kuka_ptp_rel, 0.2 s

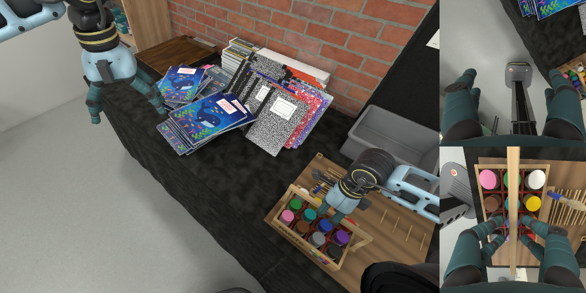R joints -48 68 22 130 -121 79 -97, 292 -374 150, 1 -1 -100, 60 -80 1, 25, tips 19 -20 130, 19 21 131, -19 21 131, -19 -21 131. L joints 110 26 -94 82 -73 97 -34, 504 96 441, 0 0 -100, 0 -100 0, 112, tips 19 66 131, 19 -66 131, -19 -66 131, -19 66 131. Torso joints 779. Base. Camera 128 -18 733, 62 -13 -78, -21 -98 0

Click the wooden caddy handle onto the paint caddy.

R: PTP_REL {A1 -0.89, A2 -2.01, A3 7.07, A4 3.40, A5 3.09, A6 6.07, A7 -0.87}
R: GRIP(26.1)
R: SET_thumb({thumb_x 0.0, thumb_y -1.0, thumb_z 1.0})
